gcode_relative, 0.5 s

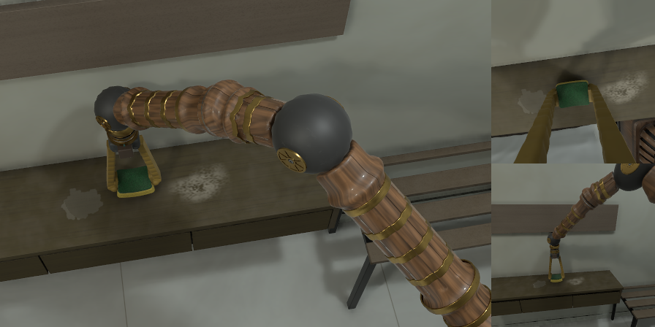R 752 692 45, 0 0 -100, -3 -100 0, 81. Camera -143 636 1686, 47 -12 -87, -21 -98 2

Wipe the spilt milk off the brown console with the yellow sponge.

G91 G1 X-6.2 Y-92.8 Z9.8 A0.0 B0.0 C0.0 S80.2
